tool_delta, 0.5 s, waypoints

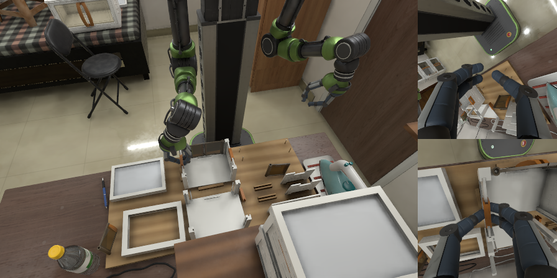R -111 718 436, 14 99 -1, 97 -14 18, 2, tips 0 -10 144, 12 9 146, -12 9 146. L 384 626 652, -46 87 20, 70 49 -52, 14, tips 0 16 146, 12 -15 146, -12 -15 146. Base. Camera 842, -1 80 60, 100 1 0

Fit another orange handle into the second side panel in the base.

R500500506500501500498t500526485i500475486m500475486 L500500500500500500502t500502500i500498500m500497500 B500500500
